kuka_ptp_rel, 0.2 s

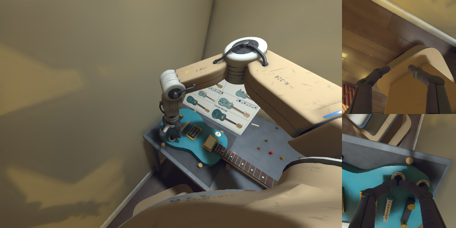R joints 97 11 -112 94 -69 4 133, 378 -134 831, 0 0 -100, 77 64 -1, 4, tips 0 -13 145, 0 7 143. L joints 16 28 -120 52 1 -21 -97, 50 331 430, 0 0 -100, 84 -54 0, 40, tips 0 28 146, 0 -28 147. Torso joints 478. Base. Head -20 49. Camera 94 -25 1345, 62 -23 -75, -34 -94 0

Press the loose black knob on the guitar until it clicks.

R: PTP_REL {A1 -0.79, A2 -0.09, A3 -0.41, A4 -0.81, A5 0.50, A6 -0.44, A7 -0.66}
R: GRIP(13.9)
R: SET_thumb({thumb_x 0.0, thumb_y -0.9, thumb_z 0.2})
R: SET_index({index_x 0.0, index_y 2.5, index_z 1.2})
L: PTP_REL {A1 0.12, A2 0.05, A3 0.03, A4 0.14, A5 -0.17, A6 -0.03, A7 0.02}
L: GRIP(40.0)
